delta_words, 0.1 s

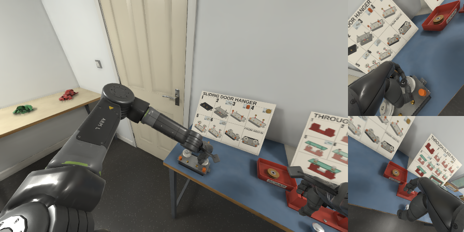R 405 440 173, -1 100 0, 68 0 74, 56, tips 15 11 124, 24 82 125, 6 82 125, -10 40 66, -21 39 59. L 150 532 399, -1 100 0, -74 -1 -67, 10, tips 19 -29 106, 18 -63 108, 7 -45 63, -10 -43 56, -22 -42 51. Base. Camera 576, -1 54 84, 100 1 0

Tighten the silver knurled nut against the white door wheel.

R right 0 tipaway 0 open 1i500500500m500500500r500500500l500501499 L left 1 away 2 cw 15 close 10t498494497i501507497m500500500r500500500l501500501 B500500500
